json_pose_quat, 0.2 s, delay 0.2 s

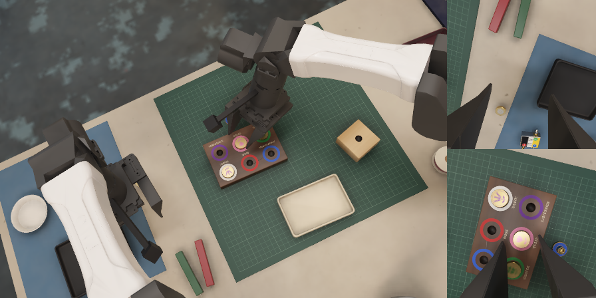R 451 45 56, -5 33 -94, 96 28 4, 44. L 398 293 108, -5 -1 -100, 1 100 -1, 75. Camera 175 161 853, 32 -9 -94, -55 -83 -11
{"right": {"position": [0.451, 0.045, 0.056], "rotation": [0.123, -0.589, -0.790, -0.118], "gripper": 0.044}, "left": {"position": [0.398, 0.293, 0.108], "rotation": [0.027, -0.005, -1.000, 0.005], "gripper": 0.075}}

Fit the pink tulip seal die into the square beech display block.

{"right": {"position": [0.452, 0.049, 0.055], "rotation": [0.132, -0.590, -0.786, -0.127]}}
